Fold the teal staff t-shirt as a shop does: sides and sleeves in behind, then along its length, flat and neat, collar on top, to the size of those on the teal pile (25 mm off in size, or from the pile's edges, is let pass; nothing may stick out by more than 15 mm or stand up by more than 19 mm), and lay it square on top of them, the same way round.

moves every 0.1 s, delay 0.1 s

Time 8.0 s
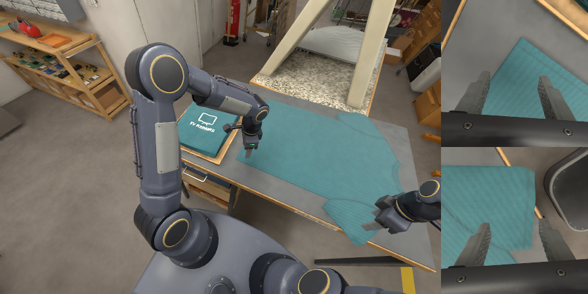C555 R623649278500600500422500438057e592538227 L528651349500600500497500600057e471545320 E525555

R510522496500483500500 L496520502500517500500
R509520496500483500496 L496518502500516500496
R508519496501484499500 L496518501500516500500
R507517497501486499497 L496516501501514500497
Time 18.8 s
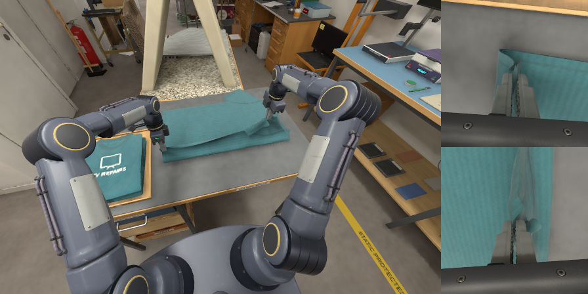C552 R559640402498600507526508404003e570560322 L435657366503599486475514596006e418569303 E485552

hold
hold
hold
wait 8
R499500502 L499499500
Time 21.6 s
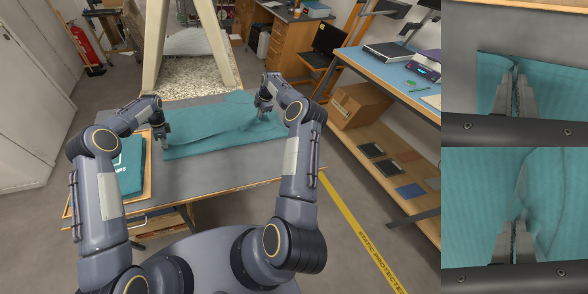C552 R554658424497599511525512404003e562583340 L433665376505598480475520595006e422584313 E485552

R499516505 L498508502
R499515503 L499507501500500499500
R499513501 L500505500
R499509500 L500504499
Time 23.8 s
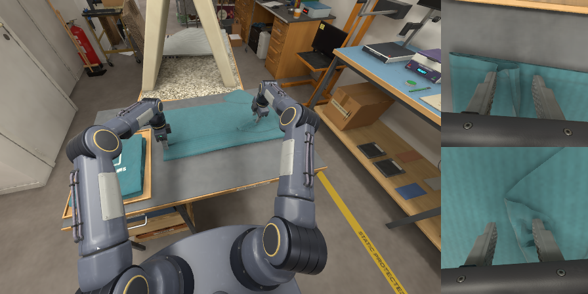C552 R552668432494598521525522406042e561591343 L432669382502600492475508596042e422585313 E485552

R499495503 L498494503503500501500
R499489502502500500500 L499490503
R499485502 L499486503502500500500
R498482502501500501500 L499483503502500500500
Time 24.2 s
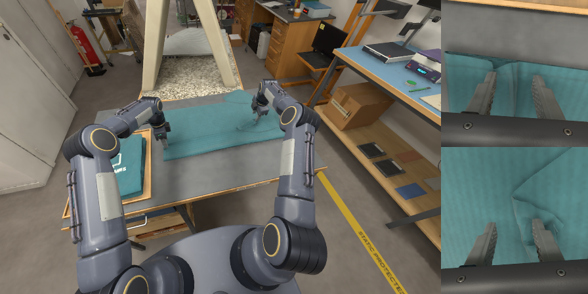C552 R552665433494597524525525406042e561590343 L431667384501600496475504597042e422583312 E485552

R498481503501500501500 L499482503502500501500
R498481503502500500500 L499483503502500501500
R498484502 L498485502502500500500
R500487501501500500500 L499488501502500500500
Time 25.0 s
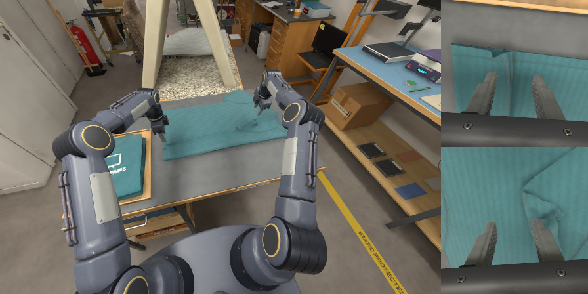C552 R553655433493597525525526407042e562586341 L431657385500600500474500597042e422577309 E485552

R521498474496500499500 L507498484501500500500
R521499473495500499500 L507499484
R521499473495500499500 L507498484
R522499473495500498500 L507498484501500500500
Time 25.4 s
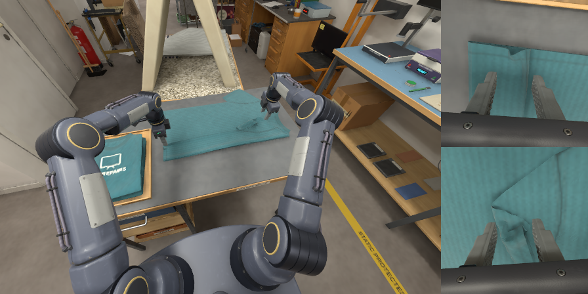C552 R562655423495598518525519405042e568578336 L434657379500600501474499597042e420571306 E485552

R523499472495500498500 L508498483
R522499472495500499500 L508498483
R521499473495500499500e515493489 L507498484
R521499474495500499500 L507498484501500500500
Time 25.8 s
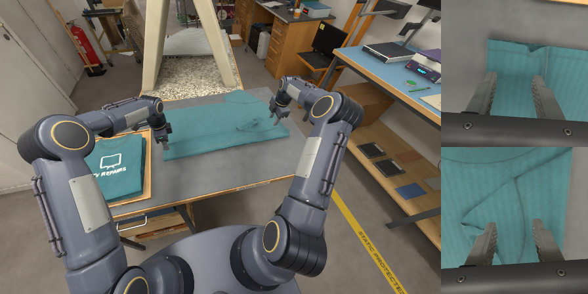C552 R572655411497599512525512404042e574572330 L438656372500600502474498597042e420565302 E485552

R521499474495500499500 L507498484
R519499476496500499500 L506498485
R515499480497500499500 L504499489
R510499486497500499500 L503499492
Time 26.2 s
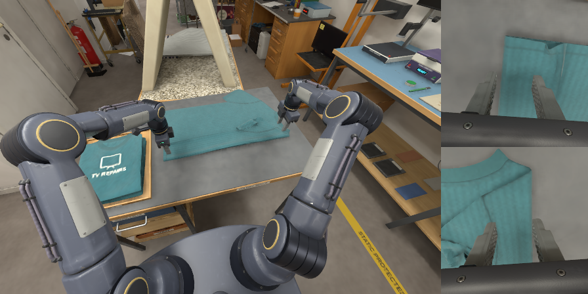C552 R580655401498600505525505403042e579569325 L441656366500600503474497597042e420561298 E485552

R504499493
R501499497
hold
hold
R500501499 L500502498
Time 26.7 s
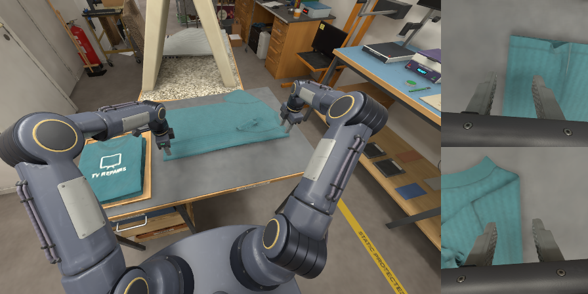C552 R582655399499600503525503403042e581568324 L441655365500600503474497597042e420560297 E485552

R500504499501500500497 L500505499501500501497
R500509499 L500509499
R499511499 L500512499501500500500
R499513499501500500500 L500513499
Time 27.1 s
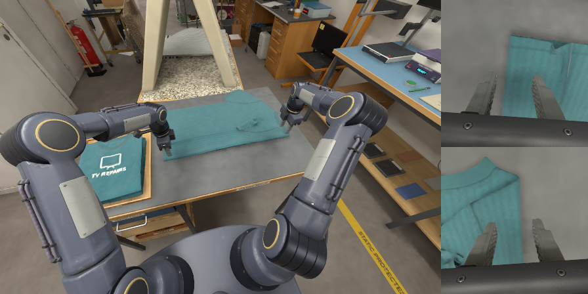C552 R583658399499600504525504403042e581568324 L442658365499600504474496597042e420560298 E485552

R499513498501500500497 L500513499501500500497
R500513498 L501513499
R500512498501500500500 L501513499501500500500
R499512499 L500513500
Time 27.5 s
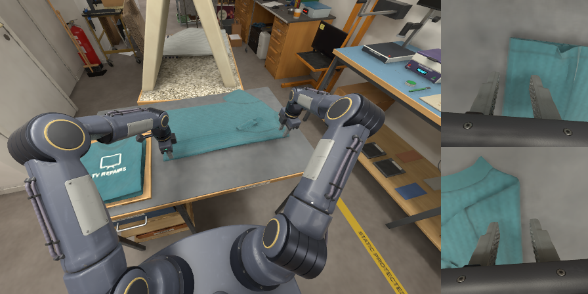C552 R583664399499600504525505403036e582571325 L442664365499600504474495597036e421563300 E485552

R499512498501500500497 L500513500501500500497
R499513498 L500513499
R500512498501500500500 L500513499501500500500
R500509499 L500509499
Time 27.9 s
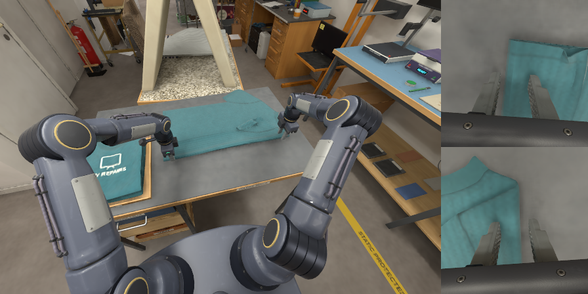C552 R582670398498600505525506403033e582573326 L442670365499600505474494597033e421565302 E485552

R500506499 L500506499501500500500
L500503499
hold
hold
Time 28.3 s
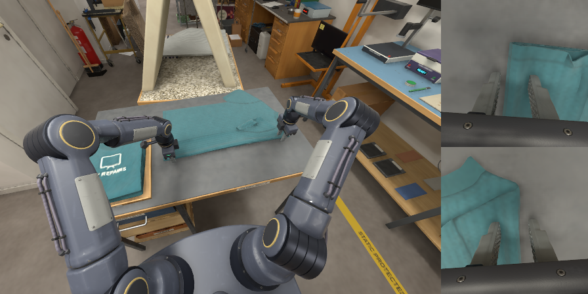C552 R583672399498600506525507403033e583574327 L442673365498600507474493596033e421566303 E485552

R499501500500500500495 L500501500499500500495
R499501501499500500491 L500501501499500500491
R499501501 L499501501499500500500
R499501502499500500487 L499501501498500499491
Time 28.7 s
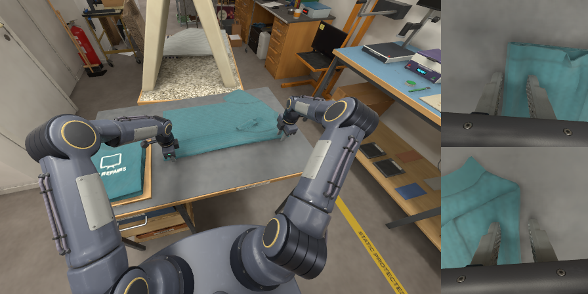C552 R582672399498600506525506403026e582574328 L442672366498600506474493596025e422567304 E485552

R499501500 L499501501
R499501500498500499494 L499502501498500500494
R499501501 L499502501
R499501501498500499493 L499502500498500499493
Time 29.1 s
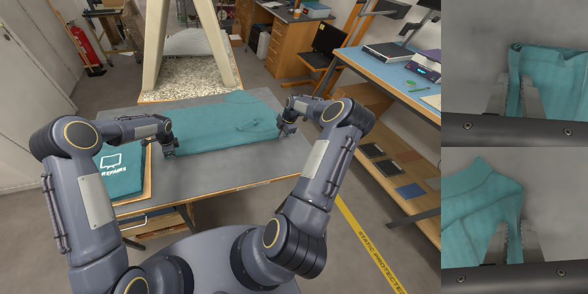C552 R582672400499600505525505403015e582575329 L442672367498600504474496597014e421568304 E485552

R498501502498500500493 L499502502498500499493
R498502502497500500500 L498502503498500499500
R498502502
R499502502499499499500 L498502501499500500500
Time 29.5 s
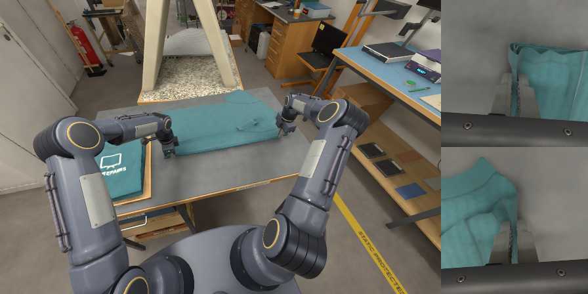C552 R582672402499600502525502403006e581577331 L442672369500600502474498597006e421570306 E485552

L499502501499500500500
hold
R499502499
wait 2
R499500498499500500500 L500500498
R499498497 L500498497499500500500
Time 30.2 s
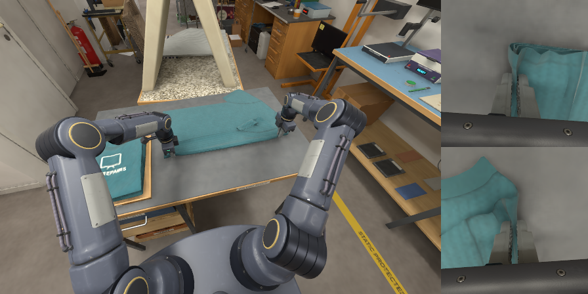C552 R582672402500600501526501403006e580578331 L442672369500600501474499597006e421571306 E485552

R500496497 L500497496
R500495496 L500496496
R500496495500501500495 L500496495
R501498493 L501498494
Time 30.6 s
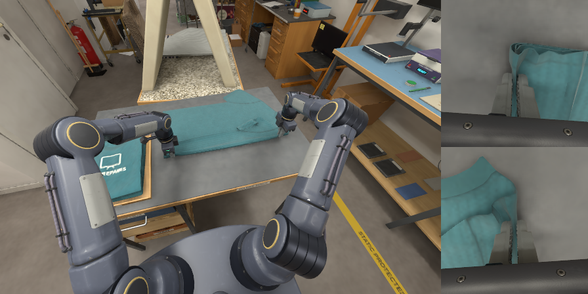C552 R582671401500600500526500403006e580577330 L442671368500600500474500597006e421569305 E485552

R502499490 L501499491
R502499488501500500500 L502499488501500500500e495496495
R502499485502499500500 L502499485502500500500e495493493
R503498483 L503500483502500500500
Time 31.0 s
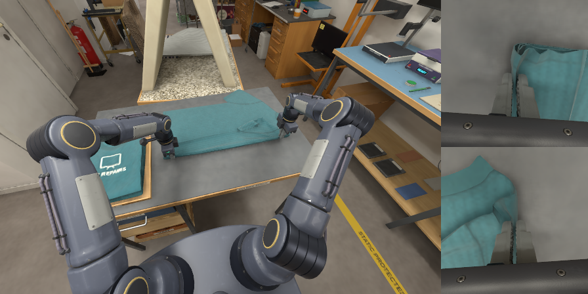C552 R583671398500600501525501403004e581574328 L443671364500600501474499597006e420567303 E485552

R504498481502500501500 L503500481
R505499480 L504499480502500501500
R504499480502500501500 L504499480
R504499480502500500500 L504499480502500500500
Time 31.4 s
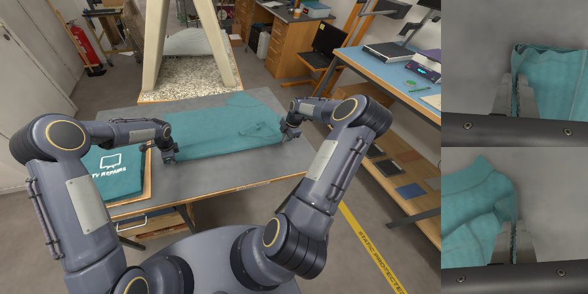C552 R584671390499600504526504403004e584569322 L444671357499600504474496597006e420563299 E485552

R504499479502500500500 L503500480502500500495
R504499479502500500500 L504500480502500501500
R504499480502500501500 L505499480502500501500
R504499480502500501500 L504499480
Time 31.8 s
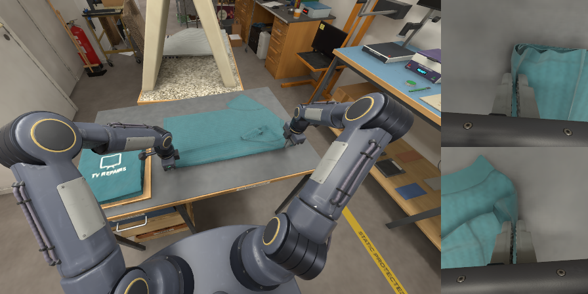C552 R586671382498600507526507404004e586564316 L446671349498600507474493596005e421558295 E485552

R504499480502500501500 L503500480502500500500
R504499480502500500500 L504500480502500500500
R505499479502500500500 L504499479502500500500
R505499479502500500500 L504500479502500500500
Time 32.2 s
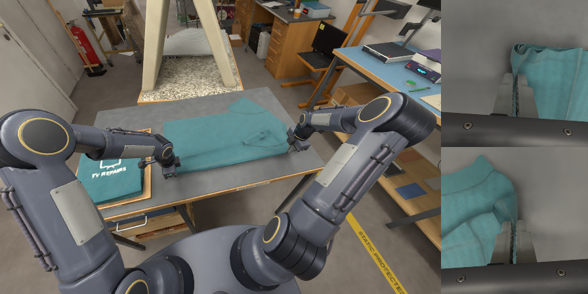C552 R588671374497600510526510404004e588559310 L448671341498599510474490596004e423553291 E485552

R504499480502500501500 L503500480502500501500
R504499480502500501500 L504500480
R504499480 L504499480502500501500
R504499480502500500500 L504500480
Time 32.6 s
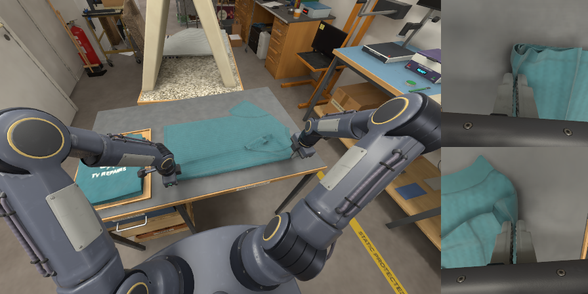C552 R590671365496599512526513404004e589556304 L450671333497599512475487596004e426549288 E485552

R504499481502500500500 L504500481502500500500
R504499482502500501500 L503500482
R503499485 L502499484501500500500
R502499487501500500500 L502500487501500500500
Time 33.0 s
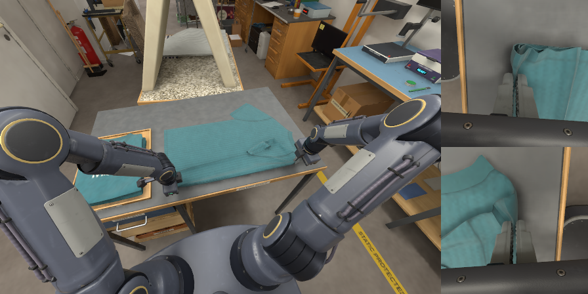C552 R592671358496599515526516405004e590553299 L452671325496599515475484595004e430546284 E485552

R501499490501500500500 L502500490
R501499492 L501500493501500501500
L500499496
R500499498
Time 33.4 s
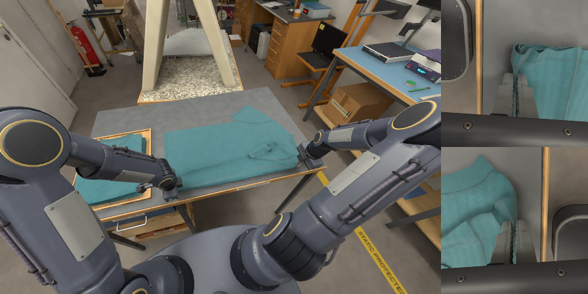C552 R593671354495599516525517405004e590551296 L453671321496599516475483595004e432544283 E485552

hold
hold
hold
R501499497499500499500 L500500496498500499500
R501499495497500499500 L501500494496500498500
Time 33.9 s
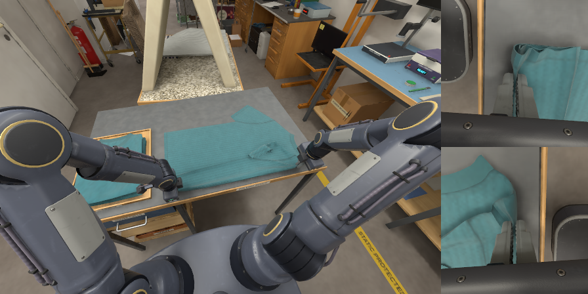C552 R593671353495599516525517405004e590551296 L453671321495599516475483595004e433544282 E485552

R501499494496500499500 L501500494496500498500
R501499493495500499510 L501499493496500499510
R501499493496500499505 L501500493496500499506
R501499494497500499512 L500500494496500499512
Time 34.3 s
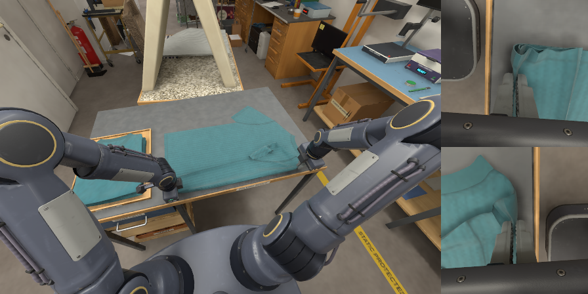C552 R594671351497599510526511404004e589551296 L453671319497599511475489596004e429545283 E485552

R500500495497500498500 L500500495497500499500
R500500495497500498520 L501500496497500499512
R501500495496500499500 L501500495497500499500
R501499495496500499508 L501500495497500499523
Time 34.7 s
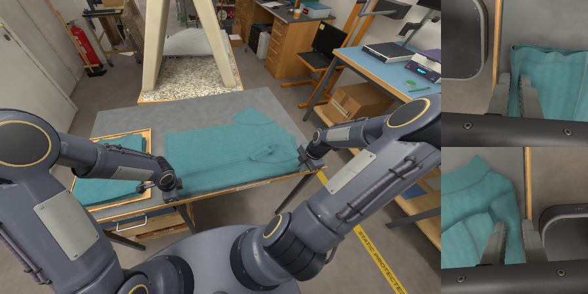C552 R594671349499600506526506404024e588551297 L454671317499600505475494597009e427546283 E485552

R500499495497500499500 L500500494497500499500
R500499494497500499500 L500500494497500499500
R501500493 L501500494
R501500493 L501500494499500500500
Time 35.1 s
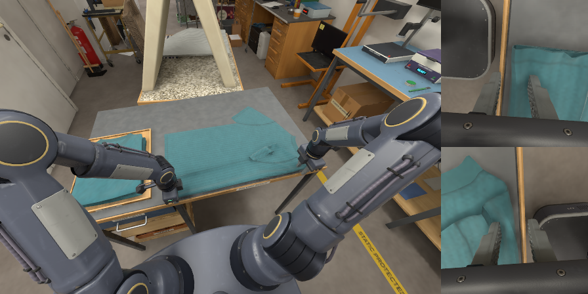C552 R595671347500600500526500403032e588551298 L454671315500600501475499597032e425546284 E485552

R501499493 L501500493
R502499493 L501500493
R502499493 L501500493
R501499493 L501499493
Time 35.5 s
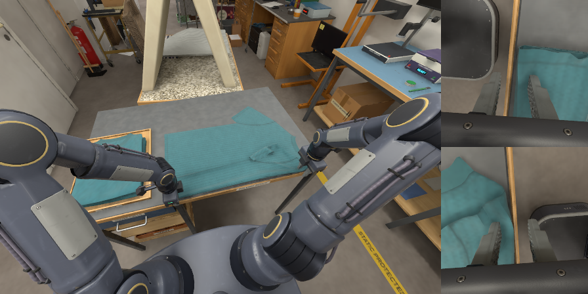C552 R595671345500600500526500403032e588551297 L455671312500600500475500597032e425546284 E485552

R501499493 L501499493
R501499493 L501500493
R501499493 L501500493
R501499493 L501499493
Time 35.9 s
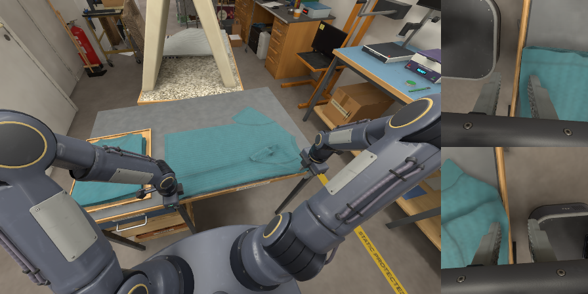C552 R596671342500600500526500403032e588550296 L456671310500600500475500597032e426545283 E485552

R501494494 L501494494
R500489496 L500489496
R500486497 L500487497
R499487497 L500488497
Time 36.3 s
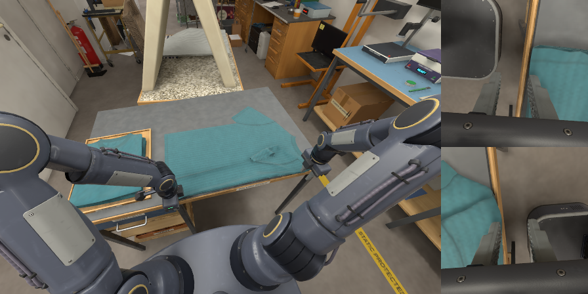C552 R597669340500600500526500403032e587548293 L456669308500600500475500597032e426544280 E485552

R498489502 L499490501
R496490508 L497491506
R494488515 L495488512
R491485519500500500503 L493485516
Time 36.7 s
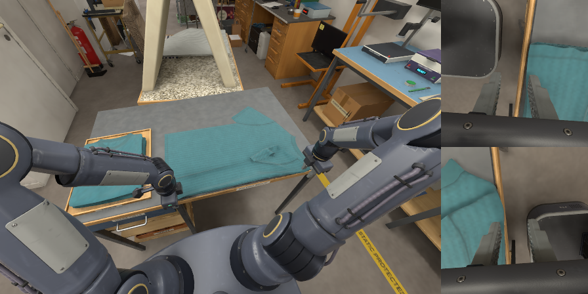C552 R596664342500600500526500403032e585546292 L456665309500600500475500597032e424542276 E485552

R490483521 L492484519
R490483521 L493484519500500500503
R490483522 L493483519
R491483522 L493483518
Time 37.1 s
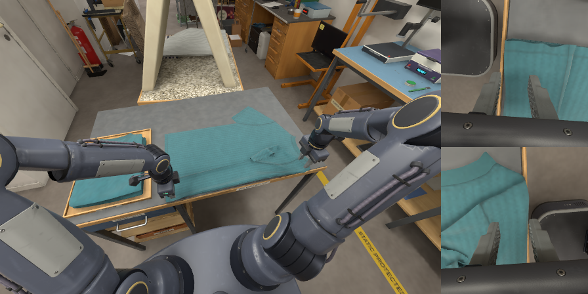C552 R592658351500600500526500403035e584546293 L453658317500600500475500597032e421542274 E485552

R491483522 L492483518
R490483521 L492484518
R490483521 L492484519
R491484521 L493484518
